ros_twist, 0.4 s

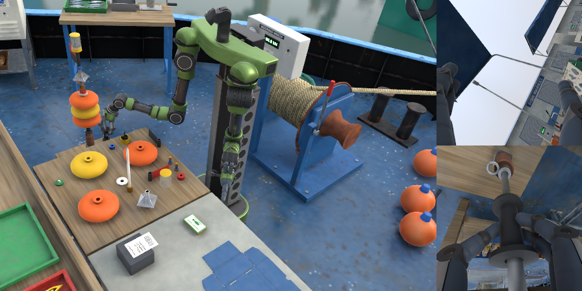R 463 -496 710, 33 21 -92, -43 90 5, 17, tips 0 -18 144, 12 17 146, -12 17 146. L 402 523 1099, 59 55 58, 43 40 -81, 126, tips 0 75 145, 12 -74 147, -12 -74 147. Base. Camera 1215 1292 2178, -54 -56 -63, -77 63 10

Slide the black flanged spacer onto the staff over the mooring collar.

right_twist: {linear: {x: -0.001, y: 0.001, z: -0.185}, angular: {x: 0.00, y: 0.00, z: 0.00}}
right_gripper: {position: 0.003}
right_thumb: {thumb_x: 0.000, thumb_y: -0.001, thumb_z: 0.002}
right_index: {index_x: 0.000, index_y: -0.002, index_z: -0.003}
right_middle: {middle_x: 0.000, middle_y: 0.000, middle_z: 0.000}
left_twist: {linear: {x: 0.000, y: 0.000, z: 0.000}, angular: {x: 0.00, y: 0.00, z: 0.00}}
left_gripper: {position: 0.126}
left_thumb: {thumb_x: 0.000, thumb_y: 0.000, thumb_z: 0.000}
left_index: {index_x: 0.000, index_y: 0.000, index_z: 0.000}
left_middle: {middle_x: 0.000, middle_y: 0.000, middle_z: 0.000}
cmd_vel: {linear: {x: 0.000, y: 0.000}, angular: {z: 0.000}}
